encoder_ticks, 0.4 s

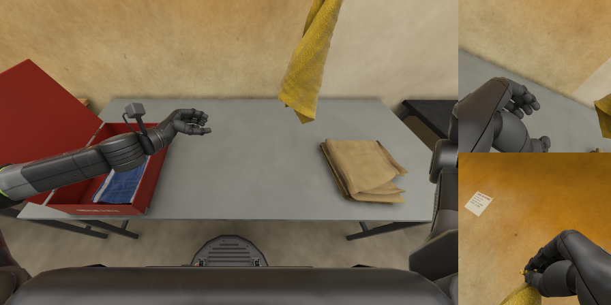R joints 75 49 -22 100 89 -54 -2, 518 -198 577, 58 58 -57, 40 41 82, 0, tips 16 43 124, 22 55 127, 2 53 126, -13 47 122, -28 49 109. L joints 62 64 -72 137 15 -39 141, 430 74 281, 24 -91 -34, -97 -25 0, 42, tips 15 -18 125, 21 -75 126, 4 -75 125, -13 -76 122, -28 -78 109. Torso joints 317. Base. Head 0 52. Camera 79 0 600, 60 0 -80, 0 -100 0
2903,2601,1799,3189,3061,1430,2031,0,16,43,124,22,55,127,2,53,126,-13,47,122,-28,49,109,2753,2771,1229,3604,2223,1606,3652,42,15,-18,125,21,-75,126,4,-75,125,-13,-76,122,-28,-78,109,317,0,0,2048,2049,2634

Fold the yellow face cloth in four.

2936,2545,1752,3179,2989,1445,2073,0,21,82,100,19,27,113,5,42,120,-13,47,121,-27,49,109,2753,2772,1229,3604,2223,1606,3652,42,15,-19,125,21,-75,126,4,-75,126,-13,-76,121,-28,-78,109,317,0,0,2048,2049,2633
